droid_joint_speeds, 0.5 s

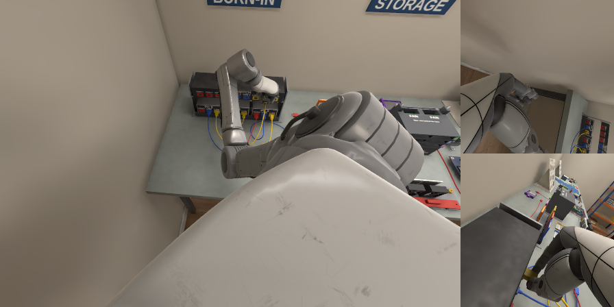R joints 28 5 46 88 -56 -106 91, 419 -614 159, 8 -13 -99, -79 -61 2, 1, tips 16 38 134, 17 62 135, 7 48 68, -11 46 60. L joints -34 56 -51 109 27 28 119, 206 228 51, 33 -93 15, -67 -11 74, 104, tips 9 10 133, 25 -112 135, 6 -113 135, -11 -113 131. Torso joints 912. Base. Head -47 59. Camera 99 -48 751, 36 -38 -85, -73 -69 0

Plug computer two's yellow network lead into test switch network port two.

[0.03, 0.04, 0.01, -0.09, 0.02, 0.03, 0.03, 1.00, 0.000, 0.000, 0.000, 0.000, 0.000, 0.000, 0.000, 0.000, 0.000, 0.000, 0.000, 0.000, 0.00, 0.00, 0.00, 0.01, 0.00, -0.01, 0.00, 0.00, 0.000, 0.000, 0.000, 0.000, 0.000, 0.000, 0.000, 0.000, 0.000, 0.000, 0.000, 0.000, 0.000, 0.000, 0.000, 0.000, 0.00, 0.00]
